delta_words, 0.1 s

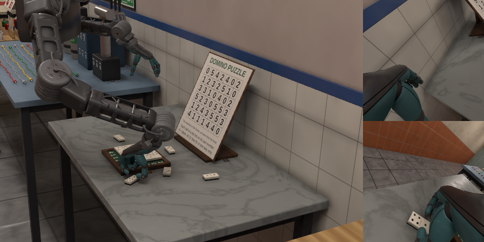R -144 739 1512, -1 100 -1, -84 -1 54, 18, tips 17 24 106, 17 70 107, 6 44 74, -10 40 66. L -160 600 2306, 0 100 0, -100 0 6, 96, tips 15 12 123, 21 -106 124, 4 -106 125, -13 -107 122. Camera 755, 1 34 94, 100 -2 0

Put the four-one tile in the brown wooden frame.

R left 3 down 6 tipaway 0 close 1t500500500i500500500m500500500r500500500 L right 0
